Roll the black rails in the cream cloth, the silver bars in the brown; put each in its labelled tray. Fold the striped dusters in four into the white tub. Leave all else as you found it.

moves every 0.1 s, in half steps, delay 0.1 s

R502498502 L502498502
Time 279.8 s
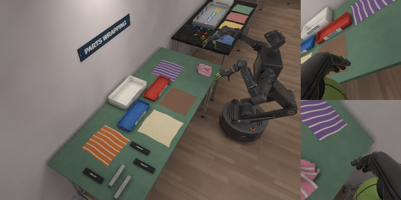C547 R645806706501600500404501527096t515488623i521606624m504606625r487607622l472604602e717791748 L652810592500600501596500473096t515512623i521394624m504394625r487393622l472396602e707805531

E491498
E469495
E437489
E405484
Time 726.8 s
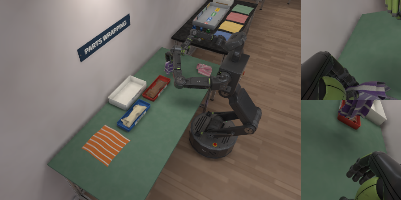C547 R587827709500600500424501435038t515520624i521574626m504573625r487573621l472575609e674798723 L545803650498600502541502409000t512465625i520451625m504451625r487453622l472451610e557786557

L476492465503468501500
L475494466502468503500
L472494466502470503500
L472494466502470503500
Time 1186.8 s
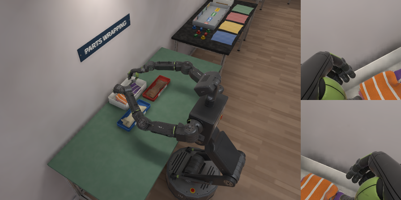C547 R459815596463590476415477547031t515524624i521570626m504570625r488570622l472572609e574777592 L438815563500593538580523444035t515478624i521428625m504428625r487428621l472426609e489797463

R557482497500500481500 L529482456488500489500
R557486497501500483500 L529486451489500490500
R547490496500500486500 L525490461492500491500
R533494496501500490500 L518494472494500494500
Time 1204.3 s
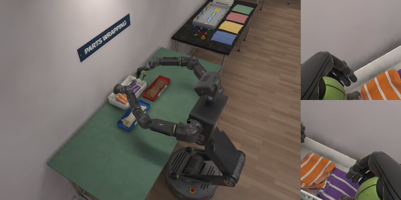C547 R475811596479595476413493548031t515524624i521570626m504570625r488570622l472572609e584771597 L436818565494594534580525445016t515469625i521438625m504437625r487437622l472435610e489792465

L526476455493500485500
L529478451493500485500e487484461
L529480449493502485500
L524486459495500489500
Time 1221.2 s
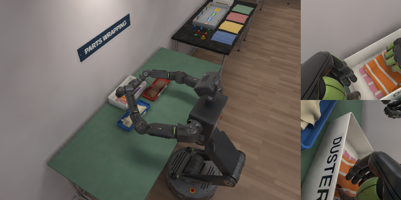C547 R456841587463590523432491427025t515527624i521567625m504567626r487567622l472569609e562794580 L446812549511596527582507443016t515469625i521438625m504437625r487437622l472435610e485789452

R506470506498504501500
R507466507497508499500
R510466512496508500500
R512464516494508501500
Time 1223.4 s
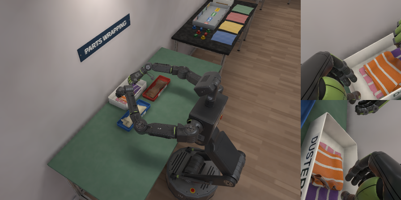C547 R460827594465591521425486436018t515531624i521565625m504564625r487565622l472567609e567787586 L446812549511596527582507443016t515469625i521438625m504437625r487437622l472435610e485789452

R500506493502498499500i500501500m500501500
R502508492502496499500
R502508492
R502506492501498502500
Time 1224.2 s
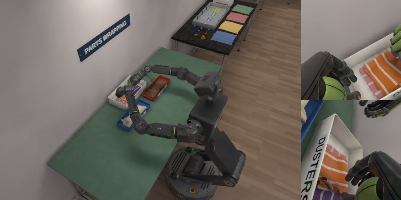C547 R459831591464591522428488432020t515529625i521564625m504565625r487565622l472567609e566789585 L446812549511596527582507443016t515469625i521438625m504437625r487437622l472435610e485789452

R502508492503496501500
R503506493503496501500
R504508495503496501500
R503508493
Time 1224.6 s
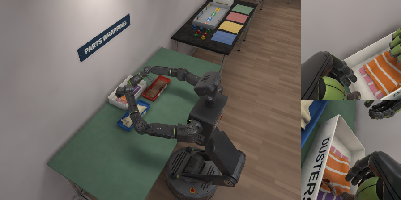C547 R459833590463590522430489429020t515529625i521564625m504565625r487565622l472567609e565790584 L446812549511596527582507443016t515469625i521438625m504437625r487437622l472435610e485789452

R501508494502496499500
R501508494502496499500
R503508493
R503508493
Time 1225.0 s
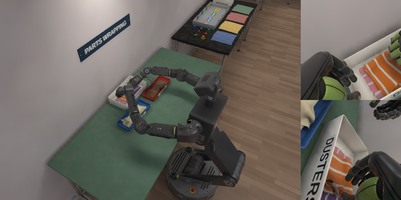C547 R459835589463590522432490427020t515529625i521564625m504565625r487565622l472567609e564791583 L446812549511596527582507443016t515469625i521438625m504437625r487437622l472435610e485789452

R504508495
R504508495
R505508497
R504508495
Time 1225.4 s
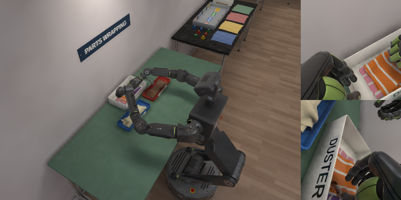C547 R459838588463590522432490427020t515529625i521564625m504565625r487565622l472567609e565792584 L446812549511596527582507443016t515469625i521438625m504437625r487437622l472435610e485789452

R504508495
R504508495
R502508496
R502508496
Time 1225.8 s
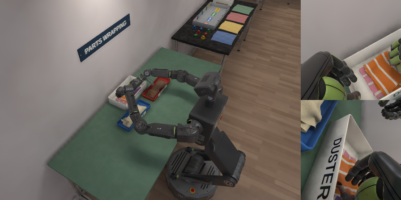C547 R459840588463590522432490427020t515529625i521564625m504565625r487565622l472567609e565794584 L446812549511596527582507443016t515469625i521438625m504437625r487437622l472435610e485789452

R502508496
R503508498
R503508498
R503508498
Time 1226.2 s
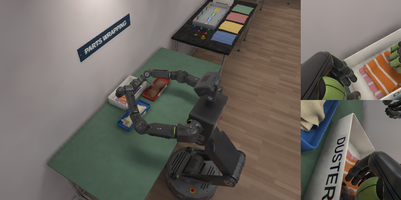C547 R459843587463590522432490427020t515529625i521564625m504565625r487565622l472567609e565795583 L446812549511596527582507443016t515469625i521438625m504437625r487437622l472435610e485789452

R503506498
R503502498
hold
R503498498
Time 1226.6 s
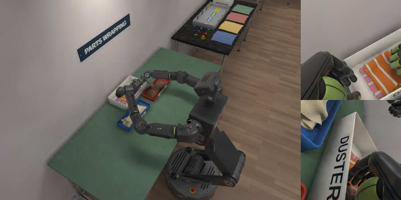C547 R459844587463590522432490427020t515529625i521564625m504565625r487565622l472567609e565796583 L446812549511596527582507443016t515469625i521438625m504437625r487437622l472435610e485789452

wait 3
Rt500506500i500497501m500496501r500494500l500495500
R502496499503498501500
Rt500506500i500495500m500495500r500494500l500495500
Rt500505500i500493500m500494500r500494500l501495500
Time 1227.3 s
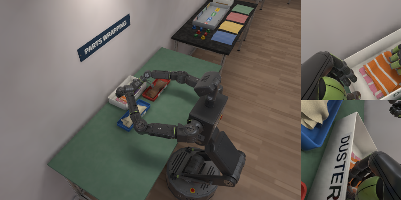C547 R459845587463590523433491427013t515534625i521562626m504561626r487560622l472563609e565796583 L446812549511596527582507443016t515469625i521438625m504437625r487437622l472435610e485789452

Rt500505500i500493500m500494500r500494500l501495500
Rt500505500i500494500m500494500r500494500l500495500
Rt500505499i500493499m500494499r500494499l500495500
Rt500506500i500493499m500494500r500494499l500495500
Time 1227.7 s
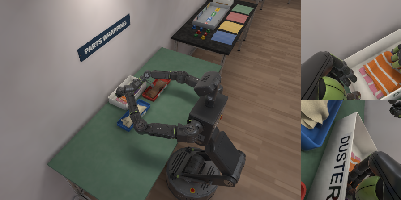C547 R459844587463590523433491427001t515538625i521555626m504554626r487553622l472557609e565796583 L446812549511596527582507443016t515469625i521438625m504437625r487437622l472435610e485789452

Rt500507499i500492498m500494499r500494500l500495500
Rt500503499i500492498m500494500l500495500
Rt500511496i499492497m501497498l500496500
Rt501519493i498489496m501496497
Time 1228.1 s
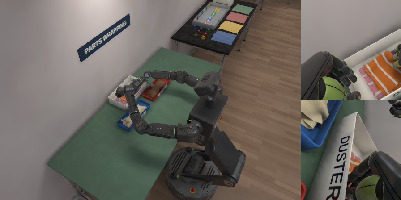C547 R459844587463590523433491427000t515536626i522552626m504549626r487547622l472550609e565796583 L446812549511596527582507443016t515469625i521438625m504437625r487437622l472435610e485789452

Rt502525491i498487495m501496497
hold
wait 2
R504494500
R503490501
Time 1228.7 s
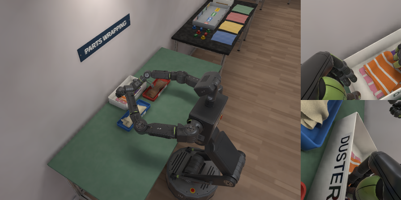C547 R459844587463590523433491427000t515538626i521553626m504550626r487547622l472549609e565796583 L446812549511596527582507443016t515469625i521438625m504437625r487437622l472435610e485789452

R500484500
R499480498
R500480500
R501480502
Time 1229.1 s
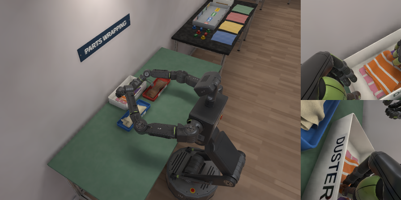C547 R458841588463590523433491427000t515538626i521553626m504550626r487547622l472549609e564795583 L446812549511596527582507443016t515469625i521438625m504437625r487437622l472435610e485789452

R502480499
R502480499
R501484502
R500488500
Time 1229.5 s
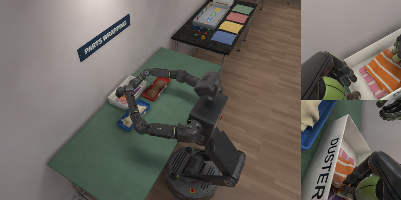C547 R458838588463590523433491427000t515538626i521553626m504550626r487547622l472549609e564793583 L446812549511596527582507443016t515469625i521438625m504437625r487437622l472435610e485789452

hold
hold
hold
R504492500497506499500
R504486500492510498500
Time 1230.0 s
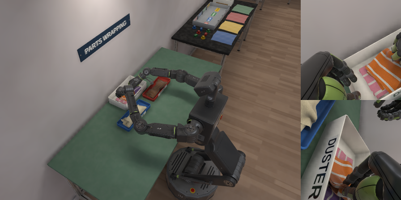C547 R458837588463590523433491427000t515538626i521553626m504550626r487547622l472549609e563792582 L446812549511596527582507443016t515469625i521438625m504437625r487437622l472435610e485789452

R504478500486514497500
R502474499482516497500e498482497
R502472499482518497500e496484498
R502474499482518497500e496488498
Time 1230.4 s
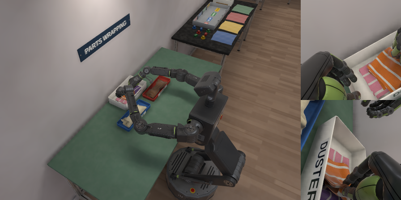C547 R458833588467593517424485436000t515538626i521553626m504550626r487547622l472549609e564789583 L446812549511596527582507443016t515469625i521438625m504437625r487437622l472435610e485789452

R502476499481518496500
R503474501482518495500
R502474499481518496500
R502476499481518496500
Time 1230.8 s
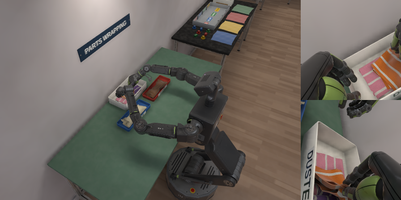C547 R458828588472596509417480448000t515538626i521553626m504550626r487547622l472549609e564787583 L446812549511596527582507443016t515469625i521438625m504437625r487437622l472435610e485789452

R502474499482518497500
R503474501480516498500
R503476501477514498500
R502478499477514498500
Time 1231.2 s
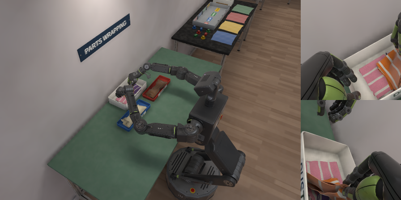C547 R458823588475597498410476463000t515538626i521553626m504550626r487547622l472549609e564785583 L446812549511596527582507443016t515469625i521438625m504437625r487437622l472435610e485789452

R502478499478514499500
R503478501478516499500
R503478501479516497500
R503478501479514497500
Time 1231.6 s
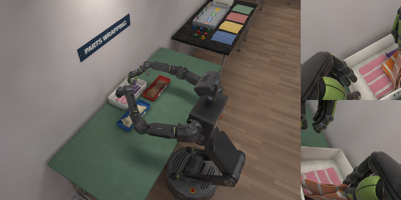C547 R457819588475595484406472478000t514538625i521553626m504551626r487547622l472549609e564784583 L446812549511596527582507443016t515469625i521438625m504437625r487437622l472435610e485789452

R502478499478514499500
R502478499478514499500
R503478501477514498500
R503478501477514498500
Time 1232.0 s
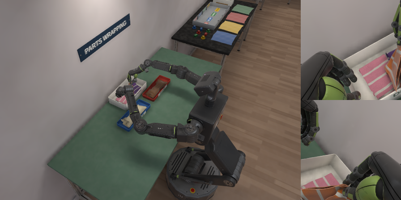C547 R457815588474592471404471494000t514538625i521553626m504551626r487547622l472549609e564784584 L446812549511596527582507443016t515469625i521438625m504437625r487437622l472435610e485789452

R502480499478514499500
R502480499478516502500
R504480500479516504500
R504480500479514504500
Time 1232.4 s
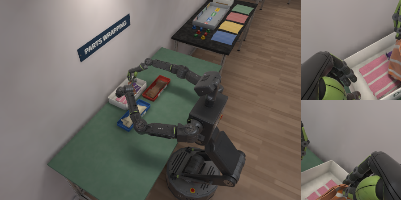C547 R456810588471586458404472510000t514538625i521553626m504551626r487547622l472549609e565784585 L446812549511596527582507443016t515469625i521438625m504437625r487437622l472435610e485789452

R503480498479514504500
R502480499479516504500
R502482499479516504500e517498513
R504482500479514504500
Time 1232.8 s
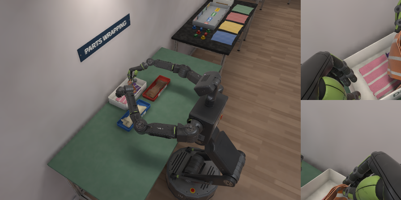C547 R456806587463578449407472525000t514539625i521553626m504551626r487547622l472549609e569785589 L446812549511596527582507443016t515469625i521438625m504437625r487437622l472435610e485789452

R504480500479514504500
R502480499479516504500
R501482497479516504500
R503482498480514506500
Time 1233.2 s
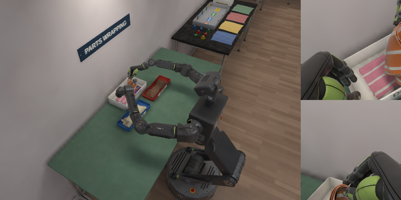C547 R456802587454568442412475540000t514539625i521553626m504551626r487547622l472549609e573784592 L446812549511596527582507443016t515469625i521438625m504437625r487437622l472435610e485789452

R503482498479514504500
R502482499479516504500
R502484499483512503500
R503490498489508502500
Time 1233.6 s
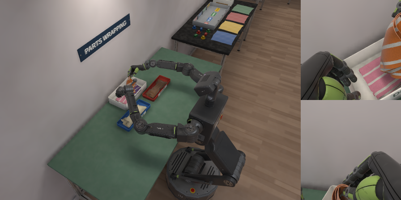C547 R455798587445556438418480554000t514539625i521553626m504551626r487547622l472549609e577784594 L446812549511596527582507443016t515469625i521438625m504437625r487437622l472435610e485789452

R502494496494504501500
hold
hold
hold
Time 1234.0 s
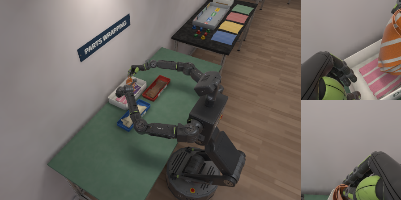C547 R455797587442552437421482558000t514539625i521553626m504551626r487547622l472549609e578784595 L446812549511596527582507443016t515469625i521438625m504437625r487437622l472435610e485789452

hold
hold
hold
hold
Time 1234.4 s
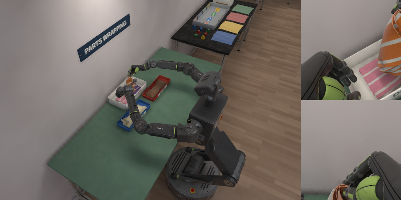C547 R455797587443552437420482558000t514539625i521553626m504551626r487547622l472549609e578784595 L446812549511596527582507443016t515469625i521438625m504437625r487437622l472435610e485789452

hold
hold
hold
R503486498502500499500 L503494493502500499500t500503500i500497500m500497500r500497500l500497500
